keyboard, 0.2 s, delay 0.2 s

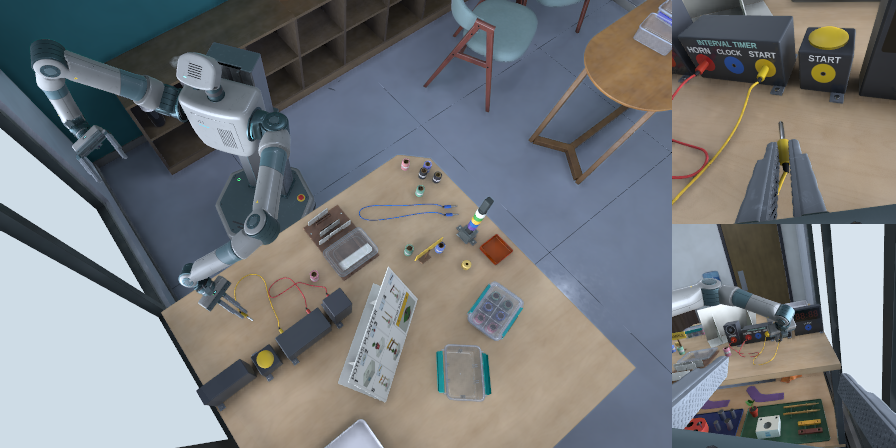R -909 1477 905, 64 21 -74, -76 33 -56, 128. L -398 1720 383, 63 67 -40, -53 0 -85, 12. Base. Camera 1786, -2 91 41, 100 2 0

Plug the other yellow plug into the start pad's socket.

L> d9 r3 s23 e6 x12
